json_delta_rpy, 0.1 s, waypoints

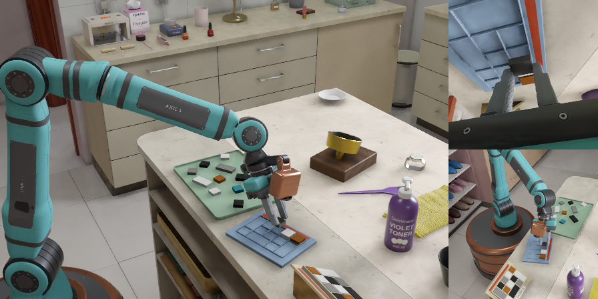R 491 -566 50, 1 -45 -89, 100 1 0, 26. Camera -371 -1311 849, 60 65 -47, 73 -69 -3

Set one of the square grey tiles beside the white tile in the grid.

{"arm": {"position": {"x": -1.2, "y": -2.1, "z": -2.2}, "rotation": {"roll": -0.1, "pitch": 0.0, "yaw": 0.1}, "grip": 0.16}}
